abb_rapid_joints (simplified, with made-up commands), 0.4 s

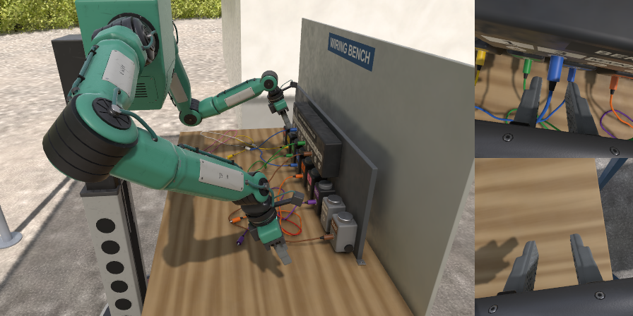R joints 18 82 -61 117 33 -41 59, 431 -453 174, 42 0 -91, 0 -100 0, 36. L joints 12 18 -8 108 15 -93 14, 591 295 231, 41 1 -91, 2 -100 0, 27. Torso joints 904. Base. Camera 280 -1105 755, 6 90 -44, 100 -7 -2
T_ROB_R: MoveAbsJ [17.7,81.6,-61.2,116.8,33.5,-40.9,58.8], v10, fine, tool0;
T_ROB_R: g_MoveTo 36.2;
T_ROB_L: MoveAbsJ [12.1,17.7,-7.8,107.8,14.9,-92.6,13.5], v10, fine, tool0;
T_ROB_L: g_MoveTo 26.6;
Set_torso [903.7];
Set_base [0.0,0.0,0.0];

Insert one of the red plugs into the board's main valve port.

T_ROB_R: MoveAbsJ [17.7,81.6,-61.2,116.8,33.6,-40.9,58.7], v10, fine, tool0;
T_ROB_L: MoveAbsJ [3.9,13.0,-10.3,119.4,3.2,-98.4,26.7], v300, fine, tool0;
T_ROB_L: g_MoveTo 26.1;
Set_base [0.1,0.0,0.0];
